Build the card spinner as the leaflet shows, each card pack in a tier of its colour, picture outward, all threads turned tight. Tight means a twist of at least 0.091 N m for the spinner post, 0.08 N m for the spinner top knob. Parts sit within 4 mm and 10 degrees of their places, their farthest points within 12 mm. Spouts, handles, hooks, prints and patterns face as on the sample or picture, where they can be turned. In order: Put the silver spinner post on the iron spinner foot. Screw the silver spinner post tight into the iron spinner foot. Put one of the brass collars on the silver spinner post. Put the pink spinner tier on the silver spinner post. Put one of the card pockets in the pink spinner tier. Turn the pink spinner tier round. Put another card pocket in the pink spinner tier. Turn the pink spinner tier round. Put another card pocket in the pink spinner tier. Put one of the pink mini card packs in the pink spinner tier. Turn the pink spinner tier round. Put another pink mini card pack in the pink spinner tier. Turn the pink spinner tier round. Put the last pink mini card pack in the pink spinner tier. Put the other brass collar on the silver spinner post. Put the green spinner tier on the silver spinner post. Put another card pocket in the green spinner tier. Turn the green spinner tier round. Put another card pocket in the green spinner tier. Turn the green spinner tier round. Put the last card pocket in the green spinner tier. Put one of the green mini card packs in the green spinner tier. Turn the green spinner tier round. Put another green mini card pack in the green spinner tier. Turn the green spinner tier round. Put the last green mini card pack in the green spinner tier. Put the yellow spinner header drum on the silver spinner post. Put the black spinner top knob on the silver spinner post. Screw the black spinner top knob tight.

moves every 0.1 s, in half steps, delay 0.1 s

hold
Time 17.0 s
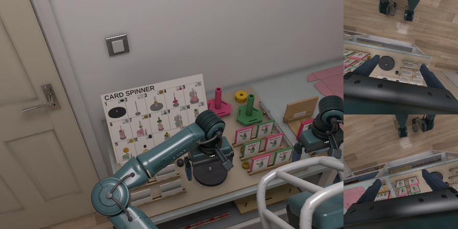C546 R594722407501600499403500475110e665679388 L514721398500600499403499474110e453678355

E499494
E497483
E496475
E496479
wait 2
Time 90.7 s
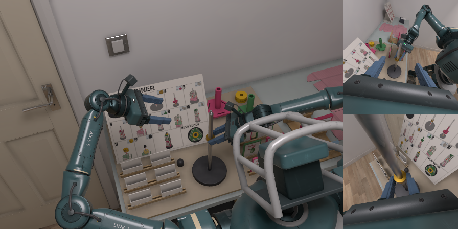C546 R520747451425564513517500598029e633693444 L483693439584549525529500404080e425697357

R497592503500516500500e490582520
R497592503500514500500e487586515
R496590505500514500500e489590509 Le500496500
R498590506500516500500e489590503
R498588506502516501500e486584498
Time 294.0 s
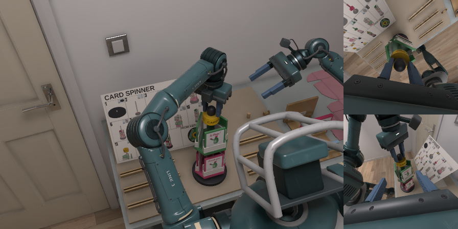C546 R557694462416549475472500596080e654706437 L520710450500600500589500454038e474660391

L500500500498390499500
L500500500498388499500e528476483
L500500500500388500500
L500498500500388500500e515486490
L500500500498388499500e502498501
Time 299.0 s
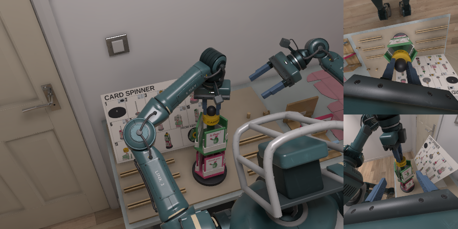C546 R557694462416549475472500596080e654706437 L520710450500600500401500515030e467676401

L502500501500514500500
hold
hold
L502500501501500498514
hold
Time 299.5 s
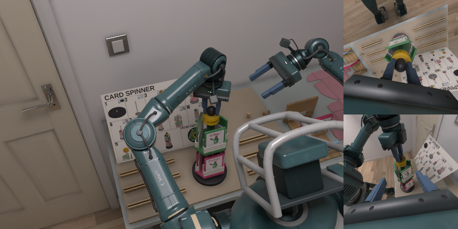C546 R557694462416549475472500596080e654706437 L520710450499600500403499526030e467677401

hold
hold
L500498500
L500488500
L500472500
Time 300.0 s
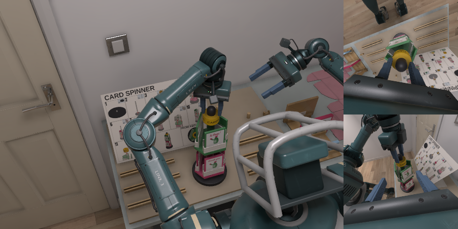C546 R557694462416549475472500596080e654706437 L520710450500600500403500526044e467677401

L498450499
L492436493e518462480
L465450477e488462463
L436472462e451480454
L417490455
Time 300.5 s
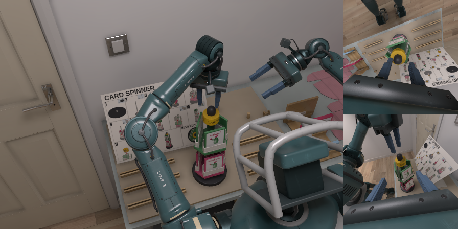C546 R557694462416549475472500596080e654706437 L516698447500600500403500526044e468670397

L416496452
L420498453e434506447
L427498458e447496440
L447500468e464496454
L466500480
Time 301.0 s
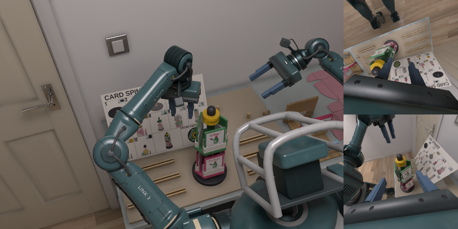C546 R557694462416549475472500596080e654706437 L494697435500600501403500526044e450671383

L484500491
hold
hold
hold
hold
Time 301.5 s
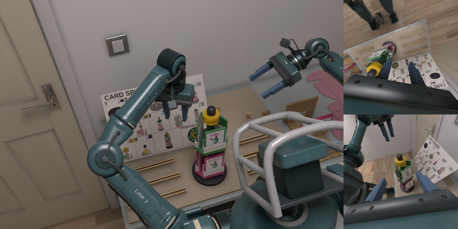C546 R557694462416549475472500596080e654706437 L491697434500600500403500526044e447671379

hold
hold
hold
hold
hold
